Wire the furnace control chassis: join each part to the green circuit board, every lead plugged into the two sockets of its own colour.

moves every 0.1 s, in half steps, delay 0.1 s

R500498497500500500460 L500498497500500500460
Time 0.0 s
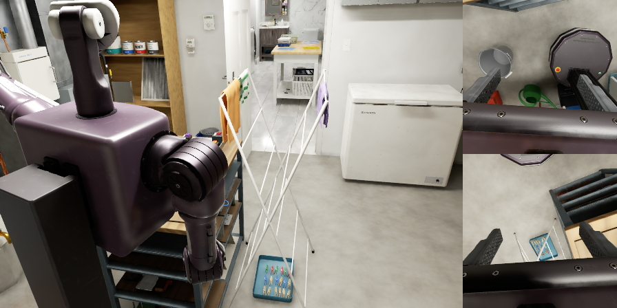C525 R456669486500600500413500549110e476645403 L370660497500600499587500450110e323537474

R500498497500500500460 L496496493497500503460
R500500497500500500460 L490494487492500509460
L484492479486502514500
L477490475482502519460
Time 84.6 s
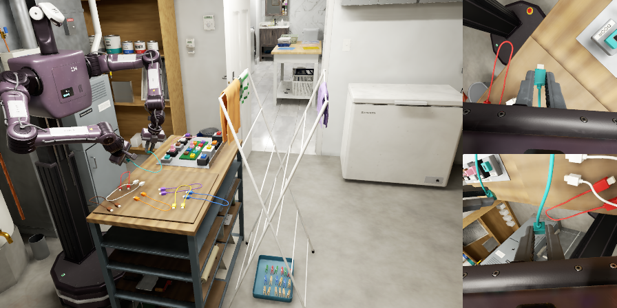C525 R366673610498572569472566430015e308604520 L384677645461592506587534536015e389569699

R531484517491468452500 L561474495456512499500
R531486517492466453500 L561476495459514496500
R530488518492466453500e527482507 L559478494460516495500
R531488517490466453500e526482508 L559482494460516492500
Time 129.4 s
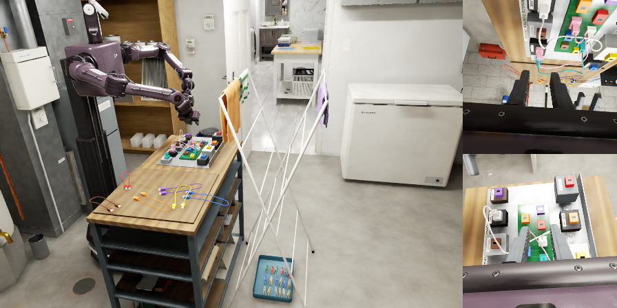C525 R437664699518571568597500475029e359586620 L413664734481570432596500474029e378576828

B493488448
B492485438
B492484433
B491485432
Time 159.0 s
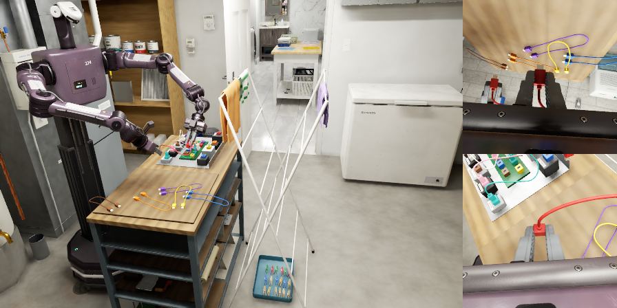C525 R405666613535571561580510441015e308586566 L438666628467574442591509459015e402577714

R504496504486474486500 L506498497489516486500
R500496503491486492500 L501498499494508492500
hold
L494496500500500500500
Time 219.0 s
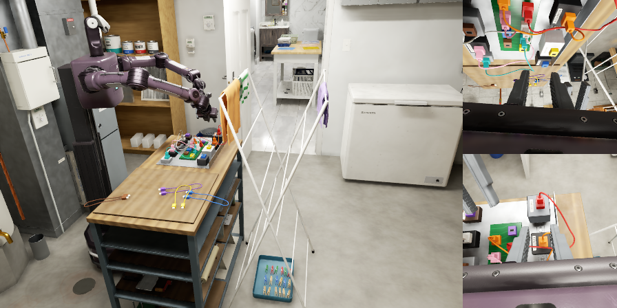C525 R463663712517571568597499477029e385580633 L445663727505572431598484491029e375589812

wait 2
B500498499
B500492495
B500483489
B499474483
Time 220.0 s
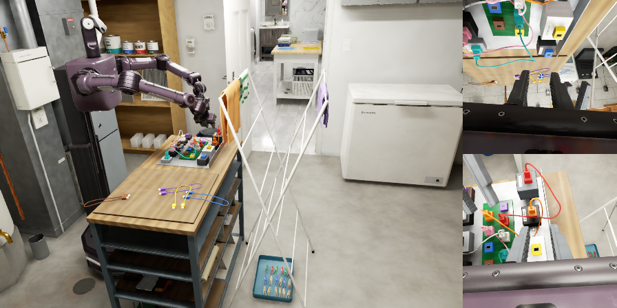C525 R462663680523571566595499468029e376580604 L445664697499572430597484483029e384589783

B497444463
B497442460
B496439459
B496437458
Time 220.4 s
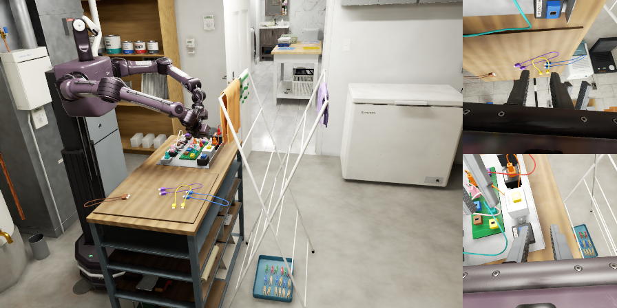C525 R458664643529572564591500459029e365580578 L443664661492571431595485473029e389589757

B496437457
B496439458
B497442460
B498445463
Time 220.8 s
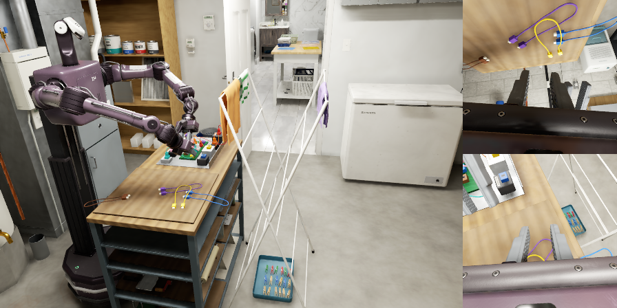C525 R442663588538571559584499446029e339580535 L430663608482572433590484459029e392589708

B498449466
B497455469
B498461473
B499468478
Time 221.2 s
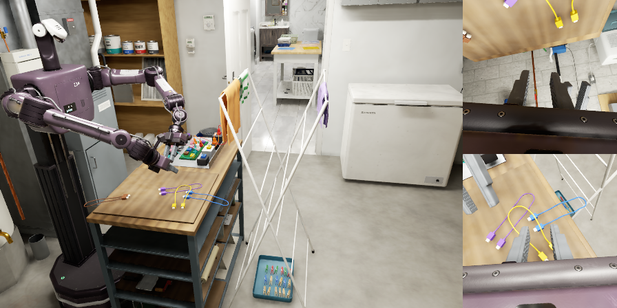C525 R429663555543571556579499439029e326580516 L418663577476572435586484451029e391589684

B499475484
B499484489
B500492494
hold
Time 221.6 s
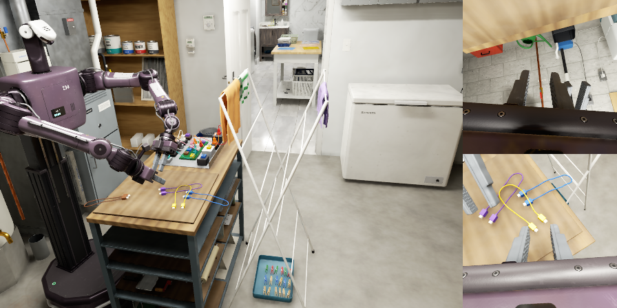C525 R420664536546571553576500435029e315580503 L411664558473572436583484447029e389589666

hold
hold
hold
hold
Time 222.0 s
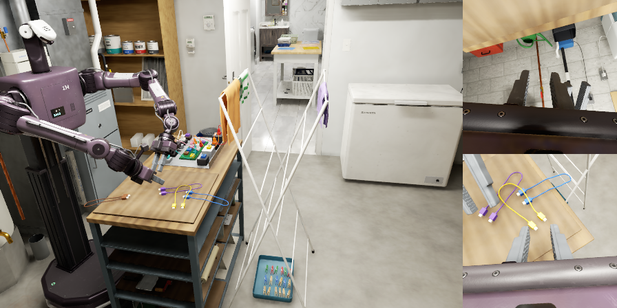C525 R420663537546571553576499435029e315581503 L411664559473572436583484447029e389589666

R496498499
hold
hold
R499496501500502500500 L499498501501498501500
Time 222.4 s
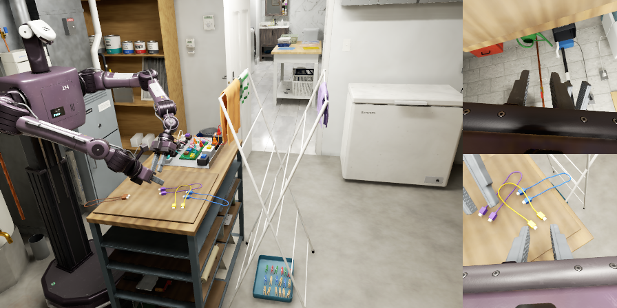C525 R420663536546571553575499434029e315580503 L411663558473572436583484447029e389589666

R497492497504512507500 L501496501503488508500
R496488493509524514500 L501492501507476518500
R496490487512534520500 L503498503510464527500
R497492486513542524500 L506504500513456532500
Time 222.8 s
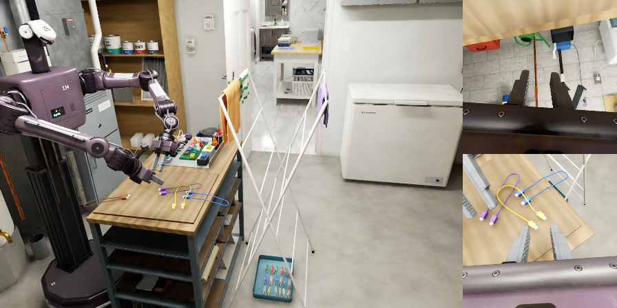C525 R420662535547572551569506428029e314580502 L411663559473572436589492454029e389590667

R496496484516546524500 L507508501515452537500
R497498486517548522500 L507508501513452535500
R496502484517548522500 L507510501513452535500
R497500486516546521500 L506510500512454537500
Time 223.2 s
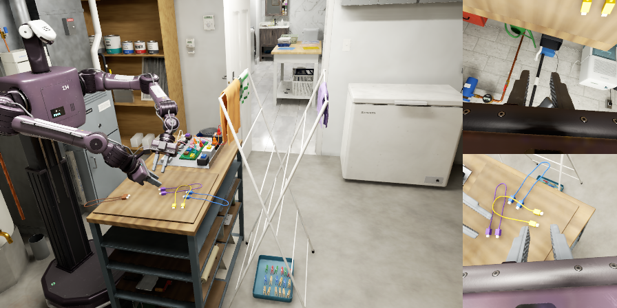C525 R420662532550575543538525411029e312580501 L413664559478572434597520488029e388595668

R496502484517548520500 L506512503512454537500
R497502486519548518500 L509512503512454537500
R497502486517548517500 L509510503512452537500
R497502486517550514500 L506510503512452537500
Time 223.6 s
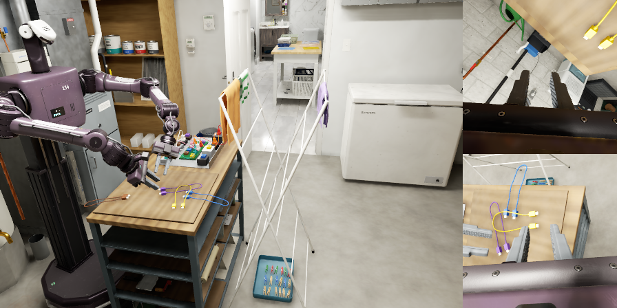C525 R420662528552579533495542409029e310583499 L416668559481572433583549529029e387601668

R494504486519550513500 L506512503512454537500
R496502484519550513500 L506512503510454535500
R497502486520550511500 L506512503509452537500
R496504487520550511500e506508503 L507512504509452537500
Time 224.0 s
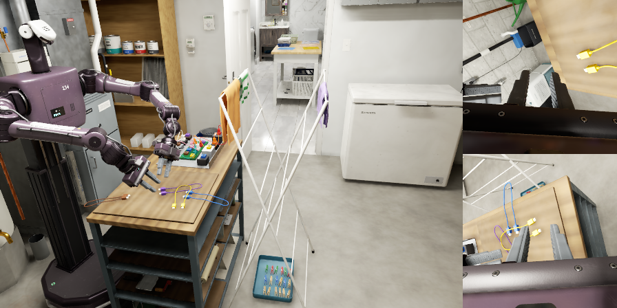C525 R420663524555580524457551425029e308586498 L418670559486572432550564558029e386606669

R496504487521550510500 L509512503509454537500
R497504486521550507500 L506512503509454537500
R496506484520550505500 L506514503509452537500
R496504487520550505500 L507512504506452537500
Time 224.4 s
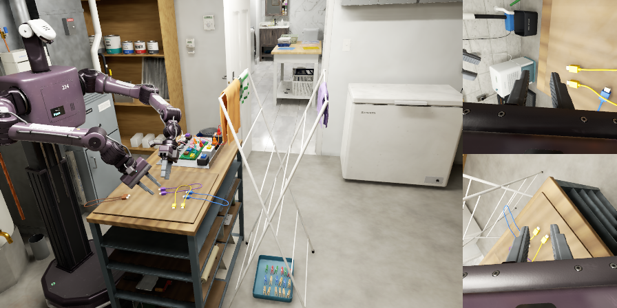C525 R419665521556581515430557456029e307589497 L420674559489573432507568573029e385611668

R496504487521552504500 L507514504506452537500
R496506487521552501500 L507514504507452538500
R497504486523550500500 L506514503506454537500
R497506486523550500500 L506516506506452537500
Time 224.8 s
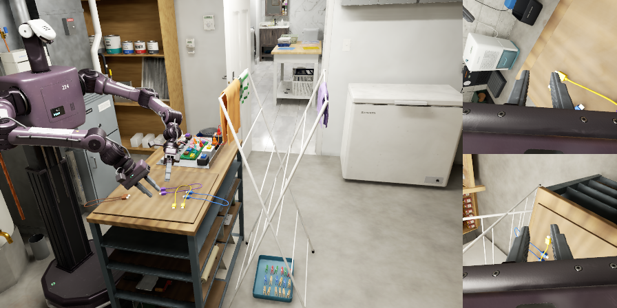C525 R419666518558581506419559496029e306593497 L422677560493573432461560570029e383615668

R496506487521550498500 L506516506506452537500
R496506487523550497500e503514503 L507516504506452537500
R496506487524550496500 L506518506505452535500
R497504486523550494500 L506518506503452537500
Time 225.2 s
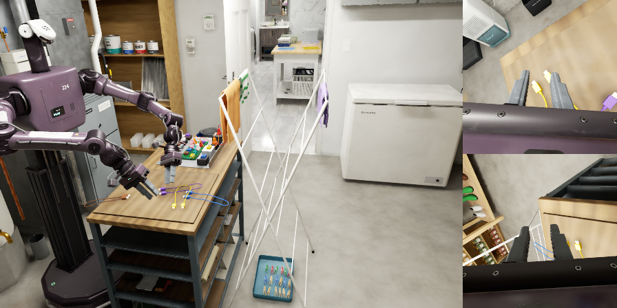C525 R419668514560580497426557536029e305597497 L424681561497575433424541550029e381621667

R496508487524550493500 L506520506503452537500
R496510487524550490500 L506524506505452535500
R497512489523548491500 L506530506503452534500
R496512490521544490500 L506536506502456533500
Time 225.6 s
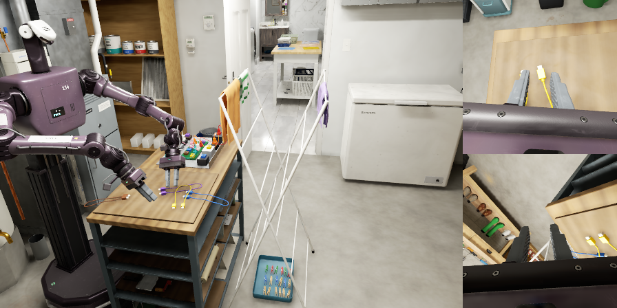C525 R418670511562578488450550570029e304602497 L426686562500576435403516518029e379626666

R497514494517532491500 L504540504502468524500
R496514496510520496500 L501536504502480513500
R497508500504510499500 L497522503500490506500
hold
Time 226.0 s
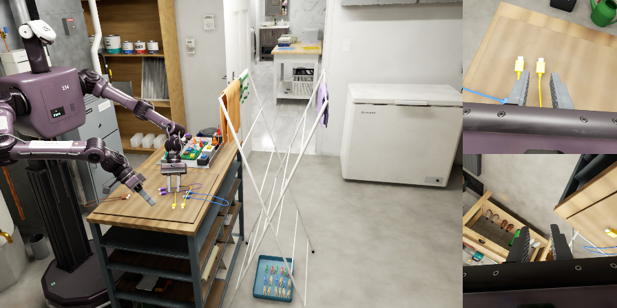C525 R418673510562577483469543584029e303606498 L427695562502577436400500497029e377629664

L499498501500500500500
hold
hold
hold
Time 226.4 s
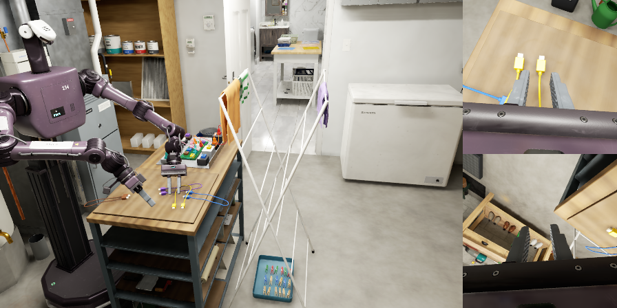C525 R418673510562577483469543585029e303606498 L427695562502576436400500496029e377629663

hold
hold
L499496501
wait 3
L494512489500502500500
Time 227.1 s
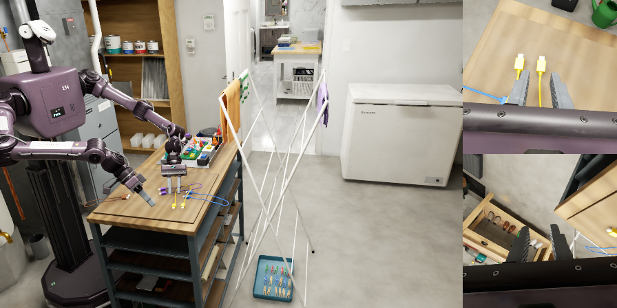C525 R418673510562577483469543585029e303606498 L427695562502576436400500496029e377629663

L493528476500504500500
L494536472
L496536476500502500500
L494530483
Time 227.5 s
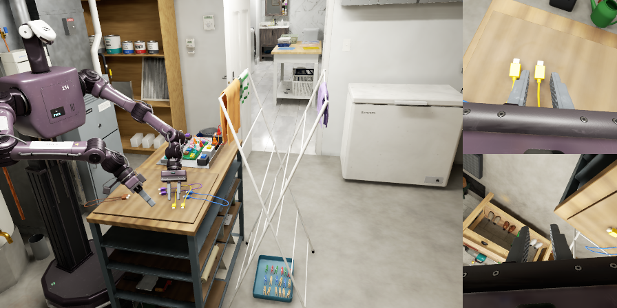C525 R418673510562577483469543585029e303606498 L426701557501576436400500498029e376629657

L496520490499500499471
L497508497
hold
L497498503
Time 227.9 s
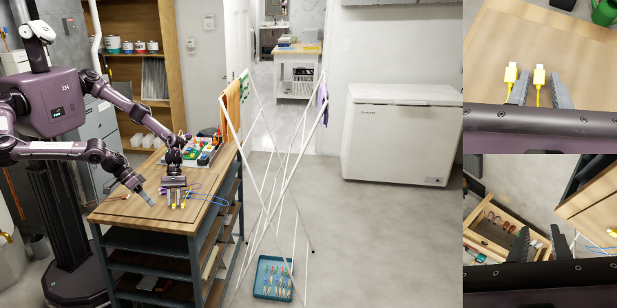C525 R418673510562577483469543585029e303606498 L426705555501576435400500499029e375629651

hold
hold
R499498501 L497494503
L499474501
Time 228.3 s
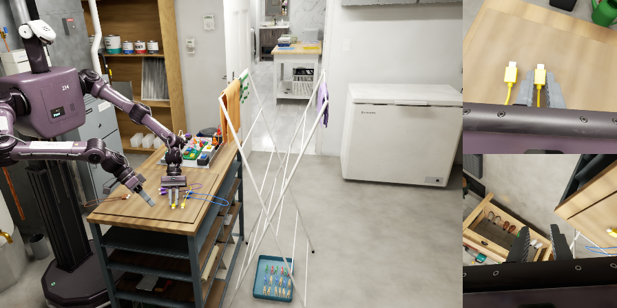C525 R418673510562577483469543585029e303606498 L426705555501576435400500499015e375629651

L499446501503498500500
L499416499504490501500
L499400496506478503500e517476520
L501406493510462504500e514478506
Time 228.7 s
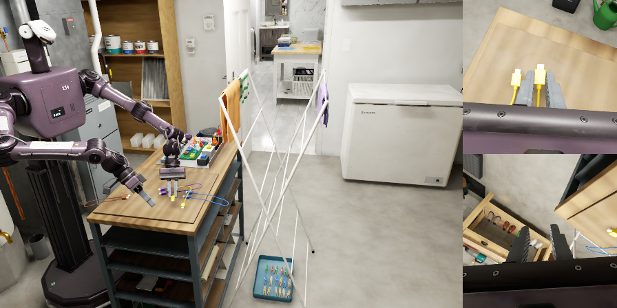C525 R418673510562577483469543585029e303606498 L427692554504578437400499493015e377628656

L503424489513450504500
L504450484511444503500
L505472483508440500500
L507488484504440499500
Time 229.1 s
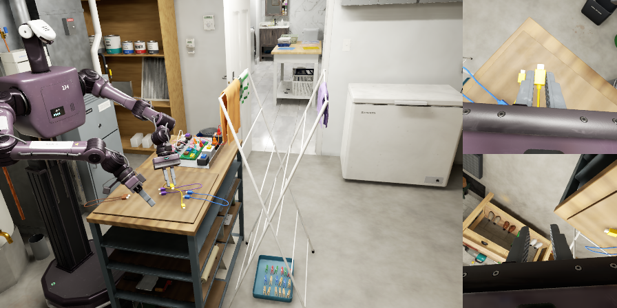C525 R418673510562577483469543585029e303606498 L428678552524583449410499456015e378625656

L506496486500440494500
L506506489496440493500
L504512487493440490500
L506518489491448489500
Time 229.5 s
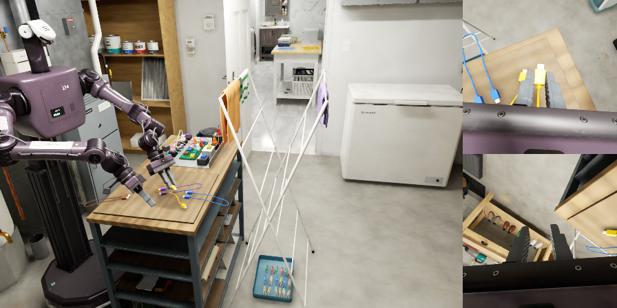C525 R418673510562577483469543585029e303606498 L430679548550580467444501417015e374630647

L504524490491458489500
R499498501 L499538493
L493548493497502497500
L491558492499512499500e500496492
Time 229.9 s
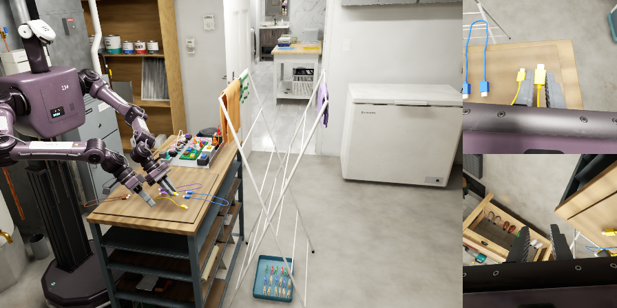C525 R418673509562577483469543585029e303606498 L430687545559577474459500409015e372631644

L493564493500514500500
L493562493499512501500
L491558494499510501500
L494546497
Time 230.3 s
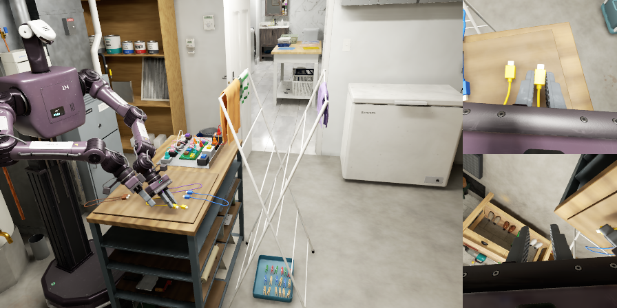C525 R418673509562577483469543585029e303606498 L429701543556577469451500413015e371632642

L497530500500504500527
L497514503
hold
hold
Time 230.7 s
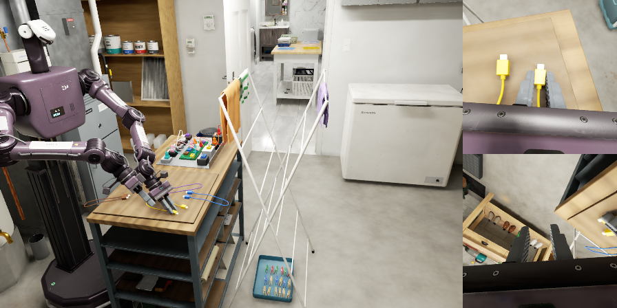C525 R418673509562577483469543585029e303606498 L429706542556577468450500414017e369633640

hold
hold
L500494503499500499500
L499474510
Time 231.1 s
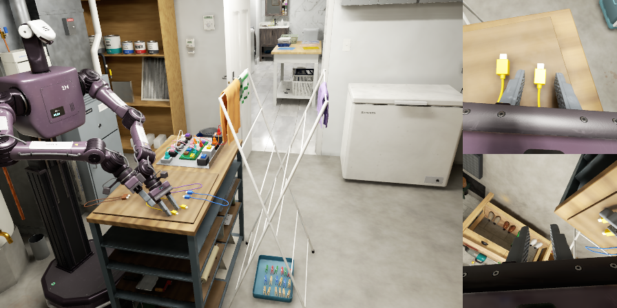C525 R418673509562577483469543585029e303606498 L429706542555577468450500414042e369633640

L500456523499500496500
L506452548494500492500e525494561
L508460569493500487487e526492585
L508472569493500487500e519492578
